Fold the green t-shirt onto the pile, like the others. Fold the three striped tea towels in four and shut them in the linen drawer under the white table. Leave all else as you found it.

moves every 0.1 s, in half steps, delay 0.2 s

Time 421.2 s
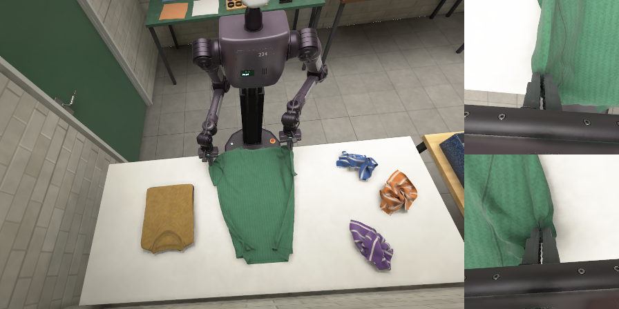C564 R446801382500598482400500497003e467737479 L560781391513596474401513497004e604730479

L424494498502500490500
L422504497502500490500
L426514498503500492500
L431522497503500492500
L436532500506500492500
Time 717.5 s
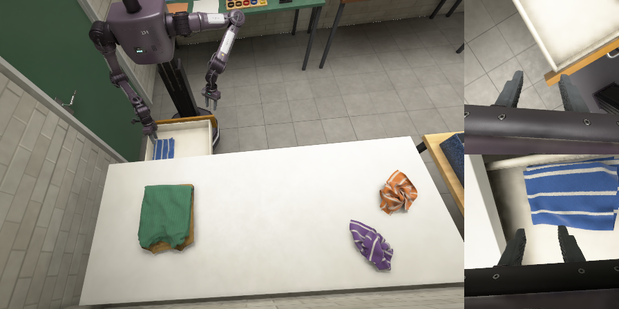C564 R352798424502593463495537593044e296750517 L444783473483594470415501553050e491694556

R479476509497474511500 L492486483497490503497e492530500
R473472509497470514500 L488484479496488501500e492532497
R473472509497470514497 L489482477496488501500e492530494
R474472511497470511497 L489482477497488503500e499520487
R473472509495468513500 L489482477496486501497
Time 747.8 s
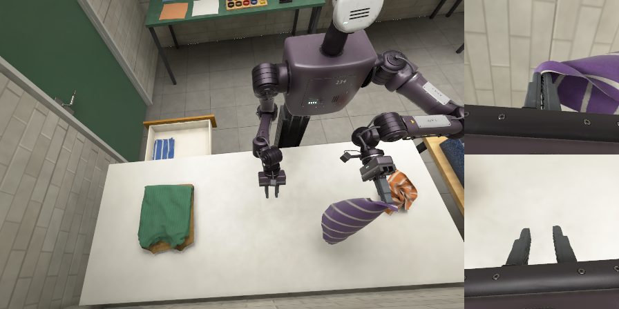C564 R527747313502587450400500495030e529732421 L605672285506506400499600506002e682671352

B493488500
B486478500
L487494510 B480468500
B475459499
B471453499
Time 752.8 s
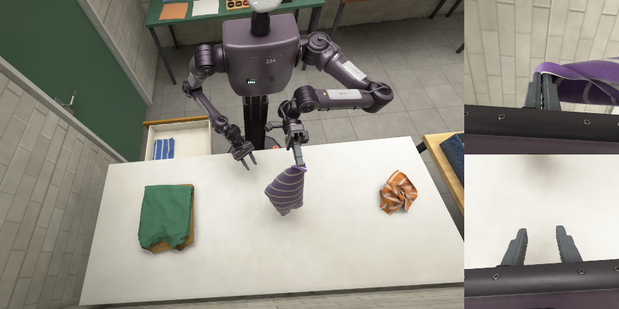C564 R507769360541574447421500439041e429722461 L545672317506506400499600506002e622671385

hold
hold
hold
R503500503
hold
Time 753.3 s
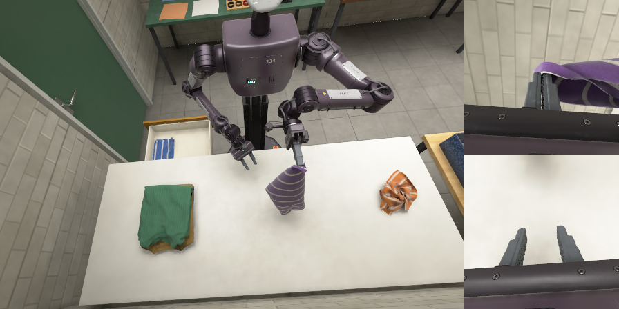C564 R507769360541574447421500439041e429722461 L545672317506506400499600506002e622671385

hold
hold
hold
hold
hold
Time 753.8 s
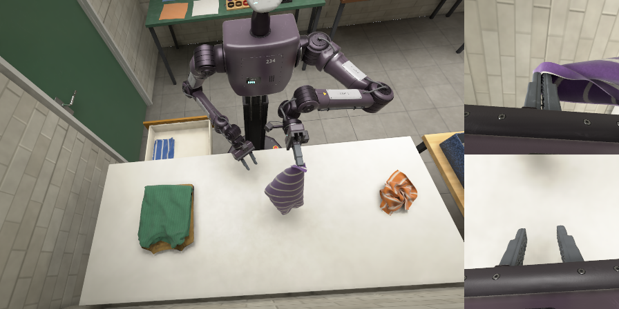C564 R507770360541574447421500439041e430722461 L545672317506506400499600506002e622671385

hold
hold
hold
hold
hold
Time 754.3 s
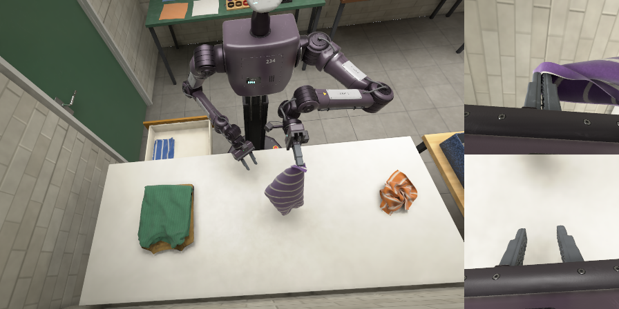C564 R507770360541574447421500439041e430722461 L545672317506506400499600506002e622671385

hold
hold
hold
hold
hold
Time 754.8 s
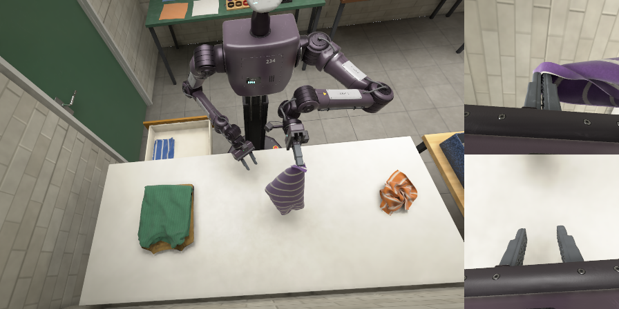C564 R507770360541574447421500439041e430722461 L545672317506506400499600506002e622671385

hold
hold
hold
hold
hold
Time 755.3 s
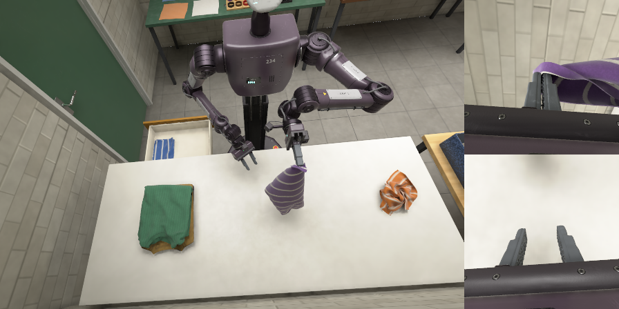C564 R507770360541574447421500439041e430722461 L545672317506506400499600506002e622671385

hold
hold
hold
hold
hold
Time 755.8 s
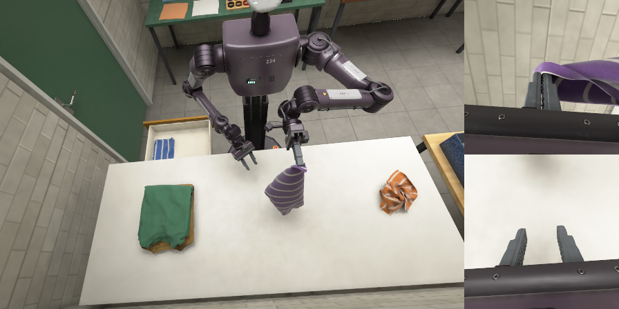C564 R507770360541574447421500439041e430722461 L545672317506506400499600506002e622671385

hold
hold
hold
hold
hold
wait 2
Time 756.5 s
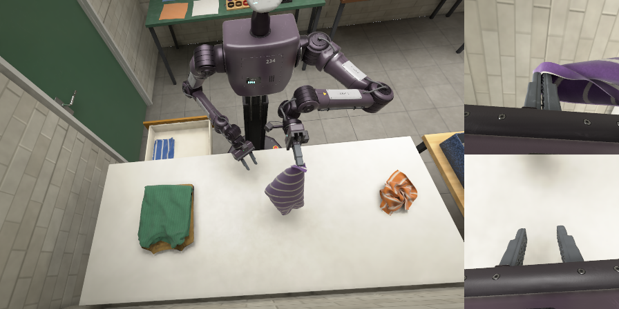C564 R507770360541574447421500439041e430722461 L545672317506506400499600506002e622671385

hold
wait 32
R500492489496488496500
R501486475492478491503
R501484472492474491500
R501484472493472490505
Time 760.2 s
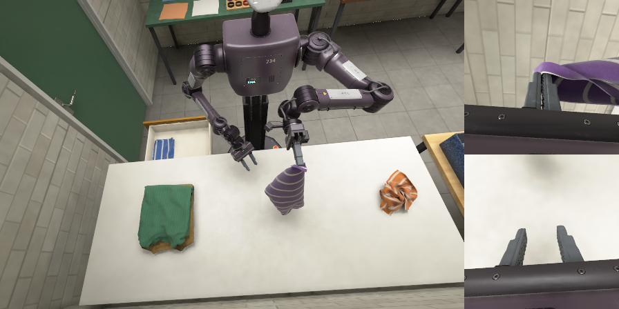C564 R507769359544573448423500436041e429722460 L545672317506506400499600506002e622671385

R499484473493472490500
R501484475493474490507
R501484475492474489500
R499484476492472489500
R499484476493472490500
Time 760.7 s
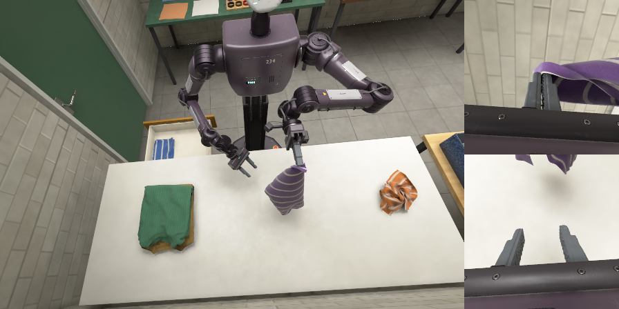C564 R507764350565563458444501417048e425723447 L545672317506506400499600506002e622671385

R501484475493474490500
R512488475495474489500
R522492474496472487503
R525492474497472486500
R525492474499472484500
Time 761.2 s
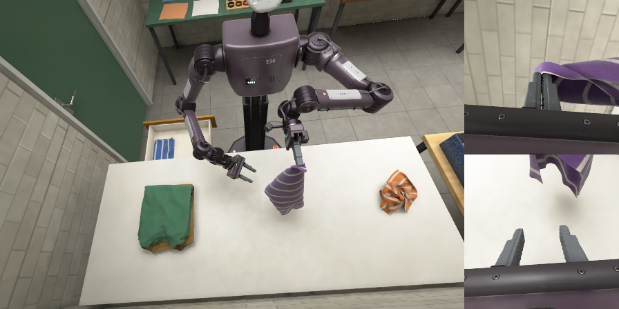C564 R508761343579554471465501406048e423723432 L545672317506506400499600506002e622671385

R526494475497472486500
R526492475497472486500
R525492476499472487500
R523492475499472487500e530462402
R522494476497472486500e533448396
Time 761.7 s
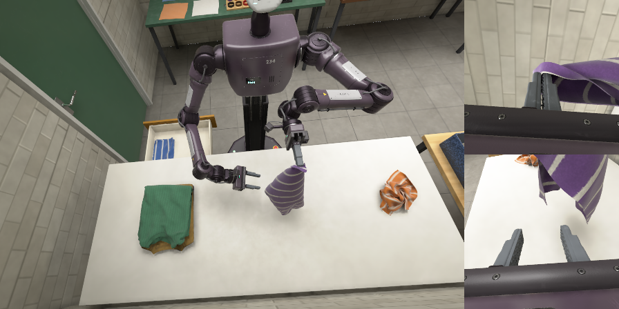C564 R516759334591540496495502400051e429721410 L545672317506506400499600506002e622671385

R519492476499476487500e545440399
R510494485499486493500e534456434
hold
hold
hold
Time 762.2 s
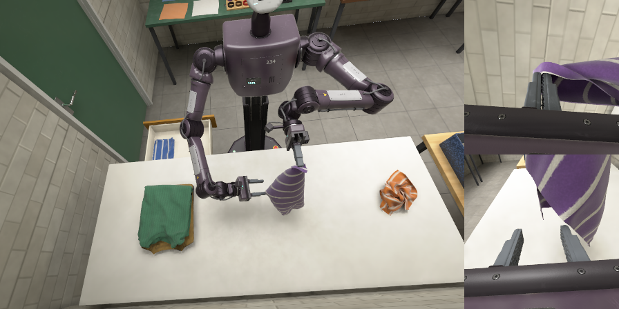C564 R520758328594531514515500401051e438709386 L545673316506506400499600506002e622671385

hold
R500498503
hold
hold
hold
